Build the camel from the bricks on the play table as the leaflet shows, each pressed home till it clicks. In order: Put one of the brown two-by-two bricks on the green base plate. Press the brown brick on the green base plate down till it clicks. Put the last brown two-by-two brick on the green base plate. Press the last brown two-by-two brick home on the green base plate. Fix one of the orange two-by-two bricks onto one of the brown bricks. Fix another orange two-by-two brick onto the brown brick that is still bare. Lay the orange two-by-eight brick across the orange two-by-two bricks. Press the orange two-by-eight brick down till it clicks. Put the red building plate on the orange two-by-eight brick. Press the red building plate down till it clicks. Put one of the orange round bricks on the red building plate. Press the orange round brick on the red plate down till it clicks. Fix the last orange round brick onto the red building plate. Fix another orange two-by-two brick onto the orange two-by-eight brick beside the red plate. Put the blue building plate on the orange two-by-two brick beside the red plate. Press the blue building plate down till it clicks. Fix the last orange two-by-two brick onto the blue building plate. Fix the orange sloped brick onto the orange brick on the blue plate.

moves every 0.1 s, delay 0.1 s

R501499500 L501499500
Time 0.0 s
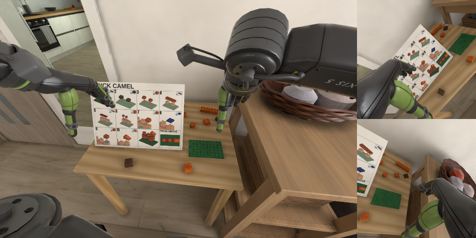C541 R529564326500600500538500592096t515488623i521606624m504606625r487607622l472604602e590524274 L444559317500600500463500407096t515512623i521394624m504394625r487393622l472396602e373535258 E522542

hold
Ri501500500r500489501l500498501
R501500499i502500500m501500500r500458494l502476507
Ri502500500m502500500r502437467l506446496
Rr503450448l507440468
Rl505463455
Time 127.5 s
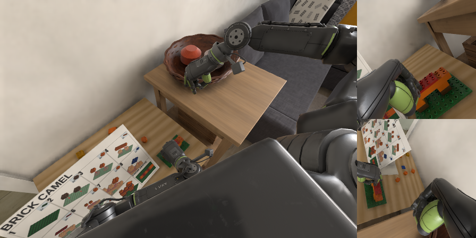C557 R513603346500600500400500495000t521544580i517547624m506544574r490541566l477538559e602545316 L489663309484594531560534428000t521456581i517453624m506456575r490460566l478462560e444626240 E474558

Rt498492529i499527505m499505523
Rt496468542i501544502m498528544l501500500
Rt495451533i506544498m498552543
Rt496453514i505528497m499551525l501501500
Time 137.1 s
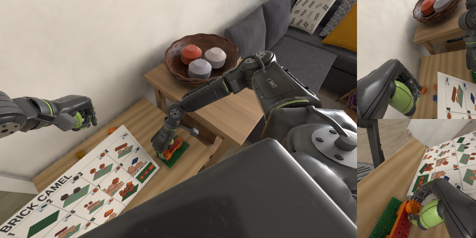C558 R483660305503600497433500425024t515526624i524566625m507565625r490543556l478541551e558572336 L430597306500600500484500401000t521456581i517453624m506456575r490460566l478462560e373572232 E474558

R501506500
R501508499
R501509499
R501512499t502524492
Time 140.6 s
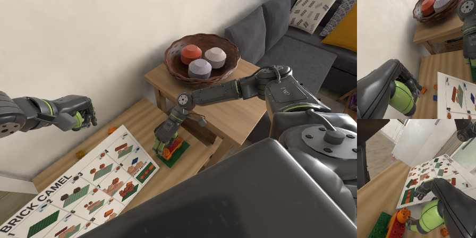C558 R483650306482594472435467431053t516513624i524581625m507581625r490540566l479539559e570579330 L430597306500600500484500401000t521456581i517453624m506456575r490460566l478462560e373572232 E474558

Rt549539487i502541489m499538499r498509534l500499513
Rt548560469i502548479m498557487r493550554l492520540
Rt520568456i501537479m498554477r493594531l481562538
Rt490555462m498533479r494593495l480581509
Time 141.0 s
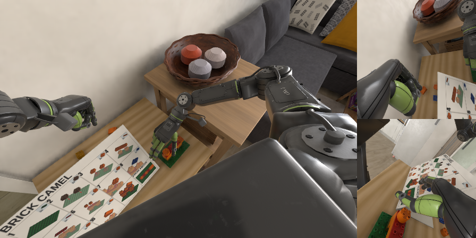C558 R483650306482594472435467431053t571561605i526627611m505630620r486567616l477547591e570579330 L430597306500600500484500401000t521456581i517453624m506456575r490460566l478462560e373572232 E474558

Rt484530478i501509491m499513489l488557489
Rt491510493i499501500m500502498r500517487l497521488
Rt498493505i494479517m499483512r501495504l500502498
Rt494478513i490445528m499430519r502456521l503479512
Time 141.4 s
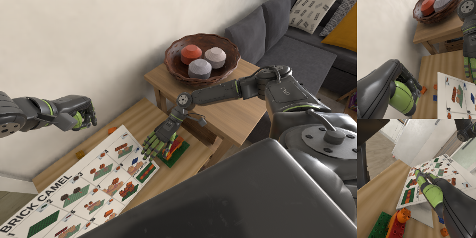C558 R483650306482594472435467431025t558600577i524635606m504646608r483641601l459617591e570579330 L430597306500600500484500401000t521456581i517453624m506456575r490460566l478462560e373572232 E474558

Rt483464512i493421521m501401486r505412503l511443509
Rt471457501i497432505m503420459r507413464l517427478
Rt471463493m502465457r506447449l513448458
Rt482478493i501486497l509482462
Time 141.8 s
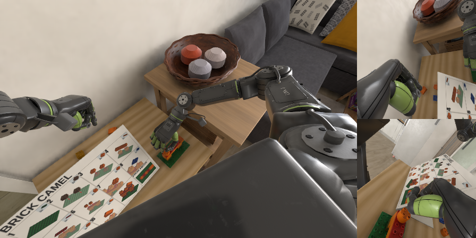C558 R483650306482594472435467431000t531555585i517552625m506545583r490542580l475540576e570579330 L430597306500600500484500401000t521456581i517453624m506456575r490460566l478462560e373572232 E474558

Rt491490497i501495499m500499495
Rt497498499i501495498m500499495r500500495
R502502498t498498499i500499500
R506508496i500499500
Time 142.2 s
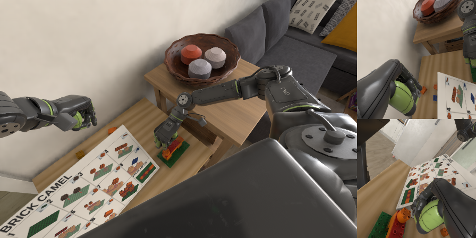C558 R483650306482594472435467431000t522545581i518546624m506544576r490540568l477539560e570579330 L430597306500600500484500401000t521456581i517453624m506456575r490460566l478462560e373572232 E474558

R506511497i500501500
R504511498i500501500e498504499
R501510499i500502501
R500510499501500501500i500502501
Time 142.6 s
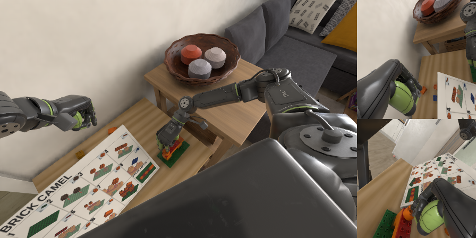C558 R485656305482594472435467431000t521544581i518546624m506543574r490540567l478539560e570581329 L430597306500600500484500401000t521456581i517453624m506456575r490460566l478462560e372572232 E474558

R500510498
R501511499i499502501
R501511500i499503501
R501511500i499504501
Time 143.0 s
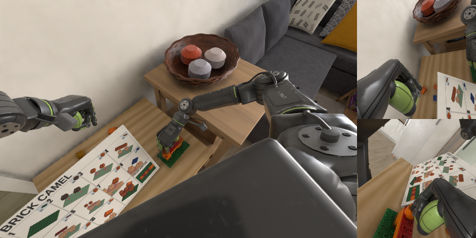C558 R484657306481594472436467431000t521544581i518545624m506543574r490540567l478539560e569583329 L430597306500600500484500401000t521456581i517453624m506456575r490460566l478462560e372572233 E474558

hold
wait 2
Rt500501500i498507502 Lt500500502i499496501
Ri498508502 Lt499500514i498482504m500499511
Lt497516537i500463505m499491532
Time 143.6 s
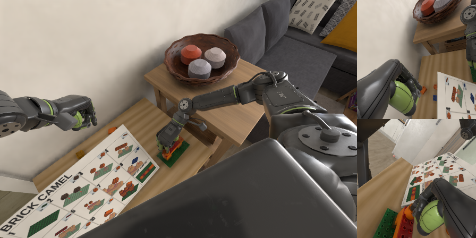C558 R484657306481594472436467431000t521543580i518544623m506543574r490540567l478539560e569583330 L430597306500600500484500401000t521456581i517453624m506456575r490460566l478462560e372572233 E474558

Ri499506502 Lt495544541i504451501m499463547l501500500
Ri498506502 Lt495554525i506462498m501441536
Ri498507502 Lt497538506i504478496m501449516l501499500
Ri498508502 Lt499517498i504489497
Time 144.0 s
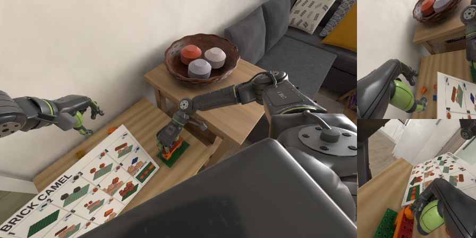C558 R484657306481594472436467431000t521544580i518545624m506543574r490540567l478539560e569583329 L430597306500600500484500401080t516502625i521402627m506410626r490460566l478462560e372572233 E474558

Ri498509502 Lt500506499m500491500
Ri498508502 Lt500503499m500497500
hold
R501508500i498509503
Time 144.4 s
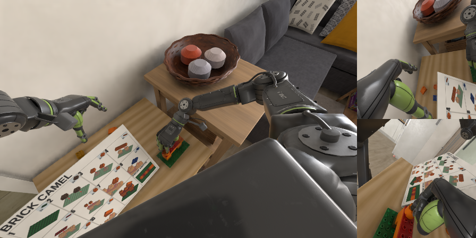C558 R484657306481594472436467431000t521544580i518545624m506543574r490540567l478539560e569583329 L430597306500600500484500401096t515512623i524395625m506394626r490460566l479461560e372572233 E474558

R501501500
R500495499i498509503
R499488498i498508502
R499480497500500500500i499502500e502488504
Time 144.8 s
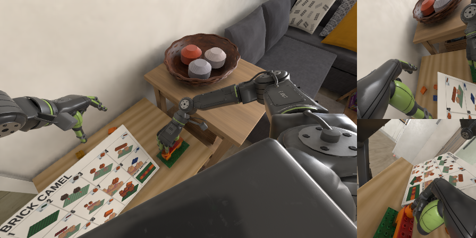C558 R485656305482594473436467431000t521544580i516553626m506543574r490540567l478539560e571582329 L430597306500600500484500401096t515512623i524395625m506394625r490460566l479461560e373572232 E474558

R499475494i501495499e502485505
R495475486500499500500i501491498
R489478473500498500500i501495499
R486482467500498500500
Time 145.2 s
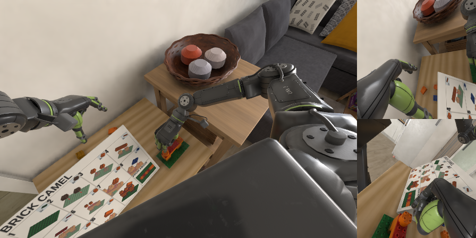C558 R483646301482594473436468430000t521544580i517548625m506543574r490540567l478539560e571576331 L430597306500600500484500401096t515512623i524395625m506394625r490460566l479461560e372572232 E474558

R487485469
R491490477500499500500
R496495488
Re497497502
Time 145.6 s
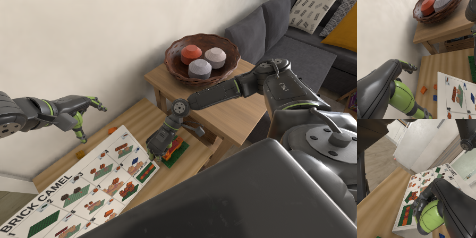C558 R478641289483595472438468429000t521544580i517548625m506543574r490540567l478539560e567575333 L430597306500600500484500401096t515512623i524395625m506394625r490460566l479461560e373572232 E474558

R501499500
hold
hold
hold
B501500495
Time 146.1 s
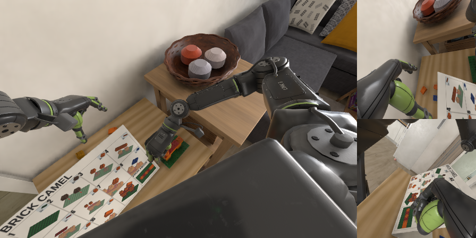C558 R478641289483594472438468429000t521544580i517548625m506543574r490540567l478539560e566574333 L430597306500600500484500401096t515512623i524395625m506394625r490460566l479461560e373572232 E474558

B501500486
B502501474
B504501462
B505501452
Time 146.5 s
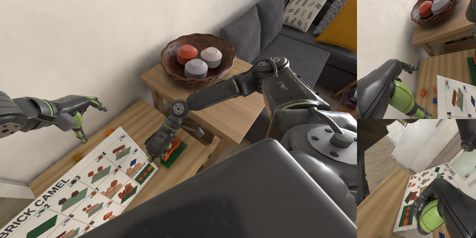C558 R478641290483595472438468429000t521544580i517548625m506543574r490540567l478539560e568574333 L430597306500600500484500401096t515512623i524395625m506394625r490460566l479461560e372572235 E474558

B506501443
B506501436
B507501430
B507501427
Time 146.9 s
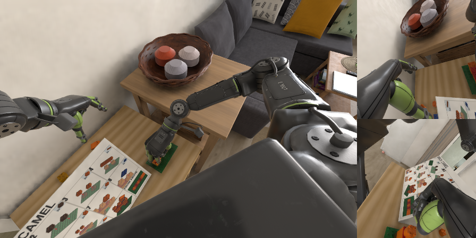C558 R478641289483594472438468429000t521544580i517548625m506543574r490540567l478539560e569574332 L430597306500600500484500401096t515512623i524395625m506394625r490460566l479461560e373572236 E474558

B508501424
B508501424
B507501427
B506501431
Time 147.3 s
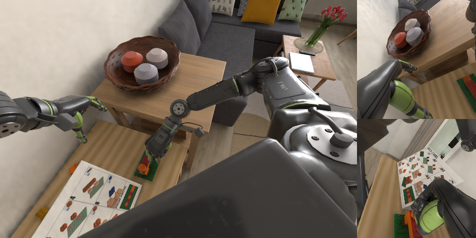C558 R478641289483594472438468429000t521544580i517548625m506543574r490540567l478539560e569574332 L430597306500600500484500401096t515512623i524395625m506394625r490460566l479461560e373572235 E474558

B506501435
B506501442
B505501451
B504501462
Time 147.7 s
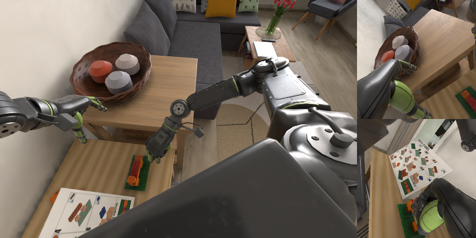C558 R478641289482594472438468429000t521544580i517548625m506543574r490540567l478539560e568574332 L430597305500600500484500401096t515512623i524395625m506394625r490460566l479461560e372572234 E474558

B503501473
B501500484
hold
hold
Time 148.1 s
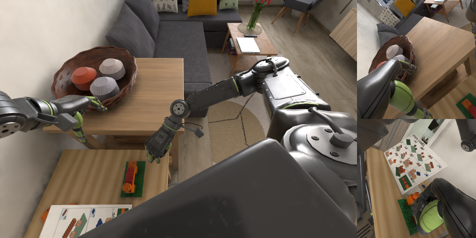C558 R478641289483594472438468429000t521544580i517548625m506543574r490540567l478539560e567574333 L430597305500600500484500401096t515512623i524395625m506394625r490460566l479461560e373572232 E474558

hold
hold
hold
hold
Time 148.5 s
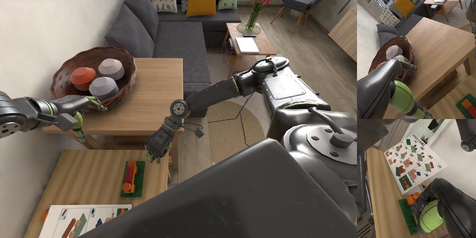C558 R478641289483594472438468429000t521544580i517548625m506543574r490540567l478539560e566574333 L430597306500600500484500401096t515512623i524395625m506394625r490460566l479461560e373572232 E474558

hold
hold
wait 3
R502497500 L499501498500501500500t500498501i500502501m500501500
R508485502500497500500 L493509490500507500500t500483502i500512501m500512500
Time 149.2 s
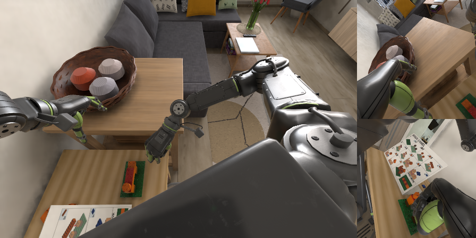C558 R478640289483594472438468429000t521544580i517548625m506543574r490540567l478539560e567574333 L430597305500600500483500401096t515512623i524396625m506394625r490460566l479461560e373572231 E474558

R515472504500493500500 L486519482500513500500
R518466504500492500500 L482523477501516500500i500510500m500512500
R517469503500493500500e512482500 L481525475501518500500t500492499i500509499m500512500
R510480502500495500500 L481526475500519500500t500491500i500510500m500512500
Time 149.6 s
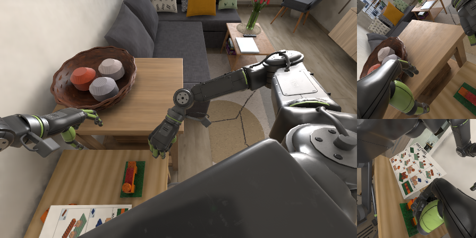C558 R485627292485594471446468423000t521544580i517548625m506543574r490540567l478539560e573567333 L423607296500600500461500408069t515494625i524411626m506410625r490460566l479461560e370571213 E474558

L481526477500518500500t500495500i500509500m500510500
R501499500 L481526477500518500500t500496500
L481526477500518500500t500496500i500502500m500502500l500500499
L482526476500518500500t501483497i499507499m500507498r500500498l500500498
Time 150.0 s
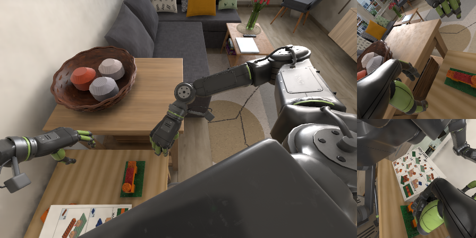C558 R486626292486594470447467422000t521544580i517548625m506543574r490540567l478539560e573566333 L414619286500600500437500422053t515487625i524419626m506419626r490460566l479461560e370567199 E474558

L482526476500518500500t500496499i500503499m500504499r499500500l500500499
L481526476500518500500t500504500i500499500m500499500r500500501l500500501
L481526476500519501500t499509501
L482526476500519501500
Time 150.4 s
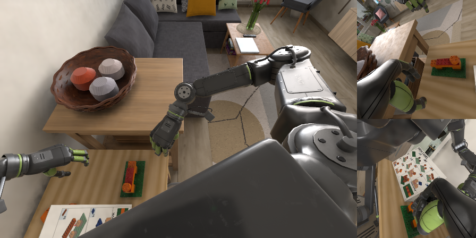C558 R486626292486594470447467422000t521544580i517548625m506543574r490540567l478539560e573566334 L406631276500600500418500442050t515485624i524421625m506421625r490460566l478461560e371566194 E474558

L482525476500518500500
L482525476500518500500
L482526476500519501500
L482526476500519500500
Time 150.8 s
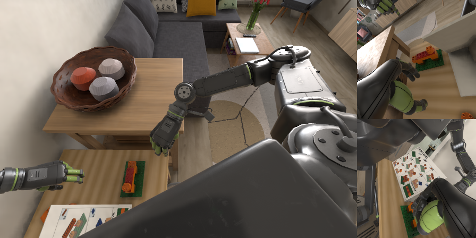C558 R486626292486594470447467422000t521544580i517548625m506543574r490540567l478539560e573566334 L397643266500600500406500467052t515487624i524420625m506420625r490460566l478461560e372568192 E474558

L482526476500518500500
L482526476500518501500
L482526477500518501500
L483528479500517500500
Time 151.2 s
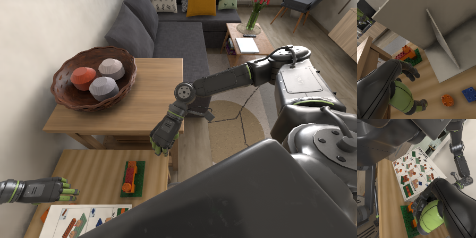C558 R486626292486594470447468422000t521544580i517548625m506543574r490540567l478539560e573566334 L390654257500600500400500491052t515487624i524420625m506420625r490460566l478461560e372570193 E474558

L485530480500515500500
L490527486500511501500
L495522492500506501500e501509509
L499512496
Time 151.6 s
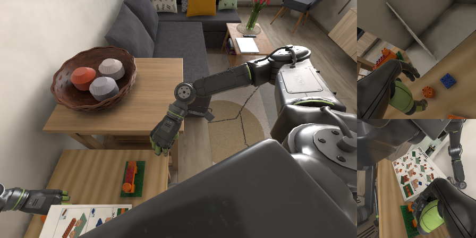C558 R486626292486594470447468422000t521544580i517548625m506543574r490540567l478539560e573566334 L384667249501600500401501511052t515487624i524420625m506420625r490460566l478461560e374577197 E474558

hold
hold
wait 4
R502500501
hold
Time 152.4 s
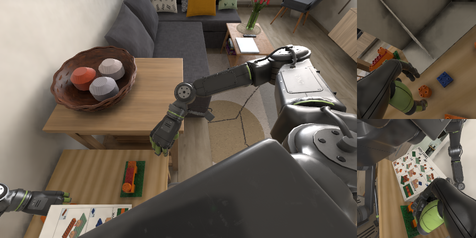C558 R486626292486594470447468422000t521544580i517548625m506543574r490540567l478539560e573566334 L384668249500600500401500511052t515487624i524420625m506420625r490460566l478461560e373577197 E474558

R501499500
hold
hold
L502509502t500494500i500505500m500505500
L503518504
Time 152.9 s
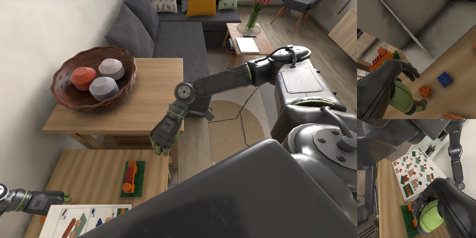C558 R486626292486594470447468422000t521544580i517548625m506543574r490540567l478539560e573566334 L383670250500600500401500511050t515486624i523421625m506421625r490460566l478461560e374578198 E474558

L503519503499500500500i500505500
L502514501t500496500i500505500m500504500
L501507499t500496500i500505500m500504500
L501501499i500505500m500504500
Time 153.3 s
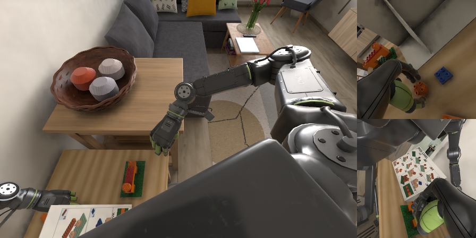C558 R486626292486594470447468422000t521544580i517548625m506543574r490540567l478539560e573566333 L384677250500600499401501511037t515479624i523428625m506427625r490460566l478461560e375583201 E474558

Lt500496500i500505500m500504500
Lt500496500i500505500m500504500
Lt500496500i500505500m500504500
Lt500501500i500501500m500504500
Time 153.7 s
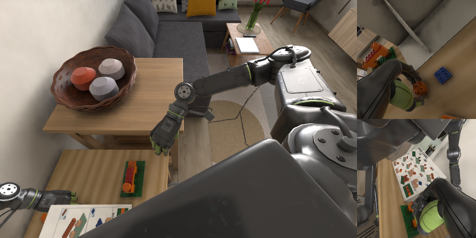C558 R486626292486594470447468422000t521544580i517548625m506543574r490540567l478539560e573566334 L384677250500600499401500511028t515476625i524433626m506432625r490460566l478461560e375583201 E474558

Lt500501500m500504501
L501498500m500504501
L501494500m500505500
L501489499t500493499i500503499m500502498r500500499l501500499
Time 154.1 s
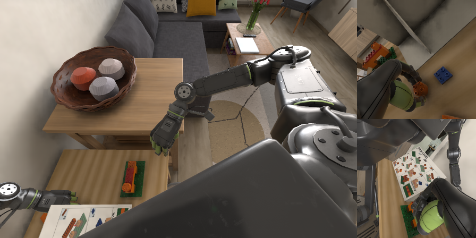C558 R486626292486594470447468422000t521544580i517548625m506543574r490540567l478539560e573566333 L384676250500600499401500511028t515478625i524433626m506436626r490460566l478461560e375583201 E474558

L500483499t501487497i499506498m500504497r500500497l501500497
L501480500t501486497i499506499
L501486500t501486497i499507499m500506498r500500497l501500497
Lt501484496i499508498m500507497r500500497l500500498
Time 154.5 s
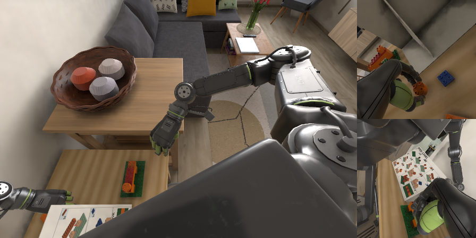C558 R486626292486594470447468422000t521544580i517548625m506543574r490540567l478539560e573566334 L384669250500600500401500511025t515475624i523434626m506436625r490460563l479461557e374579199 E474558

Lt501483496i499509497l500500498
Lr500500497l500500498
L503498501l500499498
L512496511499497498500r500500497l500499498
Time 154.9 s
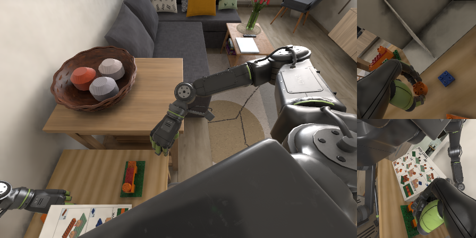C558 R486626292486594470447468422000t521544580i517548625m506543574r490540567l478539560e573566333 L384669250500600499401500511025t515475624i524435625m506436625r491460560l479460554e374579199 E474558

L523495522499493496500
L531493529498491494500r499499498l500499498
L535492533498490494500
L536492536498490495500
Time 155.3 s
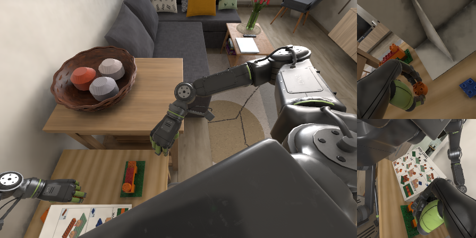C558 R486626292486594470447468422000t521544580i517548625m506543574r490540567l478539560e573566333 L397667263509600497400508498025t515475624i524435625m506436625r490459557l478459552e375584204 E474558

L535492536498490496500r500499499l500499499e504511522
L537490536498492498500e504509524
L538487533498495500500t502482495m500507497r500499499e504508524
L540485528498498501500t502483496m500507498r500498499
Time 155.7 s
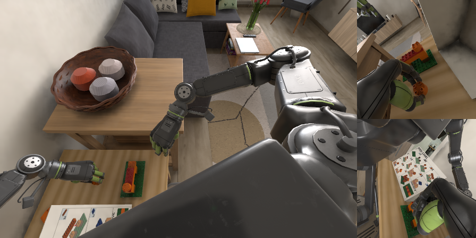C558 R486626292486594470447468422000t521544580i517548625m506543574r490540567l478539560e573566333 L413663278512599494402512486025t515475624i524435625m506436625r490458556l478458551e377588214 E474558

L542482524498500502500
L545480514499503504500
R501499499 L546481503499506505500
L546485495500507505500
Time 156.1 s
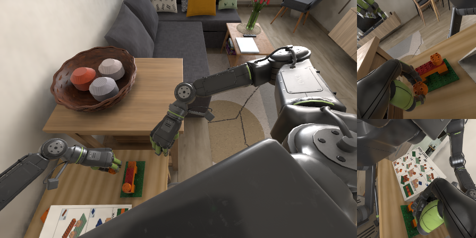C558 R486626292486594470447467422000t521544580i517548625m506543574r490540567l478539560e573566333 L432655285507599491401506490025t515475624i524435625m506436625r490457556l478458551e379590223 E474558

L541491491500507504500
L529501492500505503500
L518509494500503501500e506505510
L508508497e503503506
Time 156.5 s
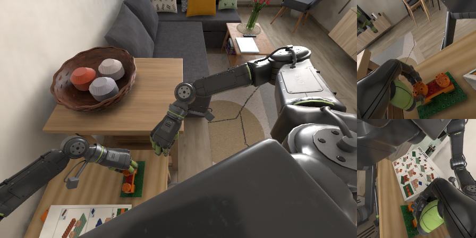C558 R486626292486594470447467422000t521544580i517548625m506543574r490540567l478539560e573566333 L444655282501600491400501498025t515475624i524435625m506436625r490457556l478458551e380592227 E474558

L501502499500500500500
L500500498
L500499499
hold
L499500497501500500500
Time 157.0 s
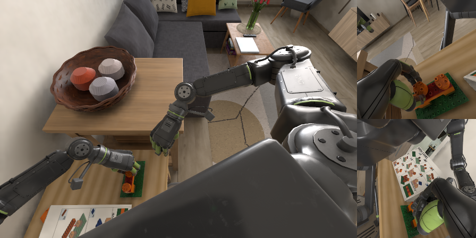C558 R486626292486594470447467422000t521544580i517548625m506543574r490540567l478539560e573566333 L445656282501600490400501498025t515475624i524435625m506436625r490457556l478458551e381593228 E474558

L497501495503500500500
L497502495503500500500
L497502496503499500500
L498502497502499500500
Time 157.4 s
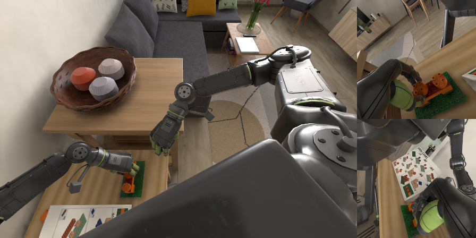C558 R486626292486594470447467422000t521544580i517548625m506543574r490540567l478539560e573566333 L444657280501600494400501498025t515475624i524435625m506436625r490457556l478458551e380592225 E474558

L500502498
L501503499
L501503499
L500501499
